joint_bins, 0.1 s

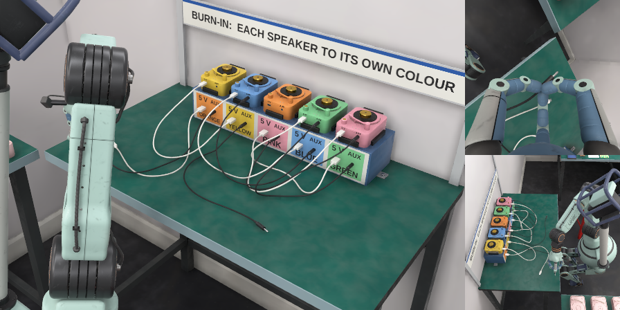R joints -48 -7 114 10 44 13, 282 361 78, 1 45 -89, 89 40 21, 1, tips 0 -10 132, 6 3 129, -8 5 132. Torso joints 11. Base. Camera -481 -704 828, 67 50 -54, 60 -80 1

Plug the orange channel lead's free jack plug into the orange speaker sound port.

136 121 128 127 133 132 0 128 128 128 127 128 128 129 128 128 128 128 128 128
